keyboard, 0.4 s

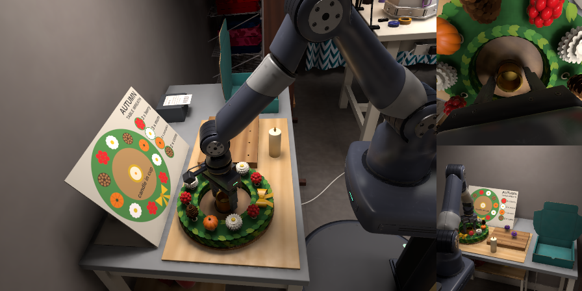R -57 647 534, 0 100 0, -68 0 73, 64. Base. Camera 695, -7 64 76, 99 12 0

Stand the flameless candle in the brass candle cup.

> r19
